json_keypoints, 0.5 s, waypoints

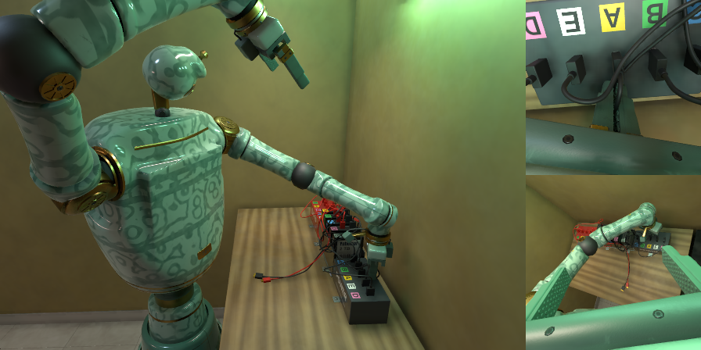R 383 36 692, 23 68 -69, 80 -54 -27, 110. L 573 266 99, 0 1 -100, -20 98 1, 3. Base. Camera 645 -542 700, -46 82 -34, 88 48 -2
{"right": {"points": [355.9, -45.7, 774.8, 331.6, 71.5, 709.3, 435.2, 1.3, 674.2]}, "left": {"points": [572.3, 265.2, 219.1, 570.3, 277.4, 99.2, 574.9, 254.7, 99.1]}, "base": [0.0, 0.0, 0.000]}

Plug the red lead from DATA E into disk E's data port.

{"right": {"points": [355.0, -45.4, 774.8, 330.8, 71.8, 709.3, 434.4, 1.6, 674.2]}, "left": {"points": [567.5, 274.1, 233.1, 562.0, 303.3, 113.3, 573.6, 246.4, 113.0]}, "base": [-0.3, 0.0, 0.001]}
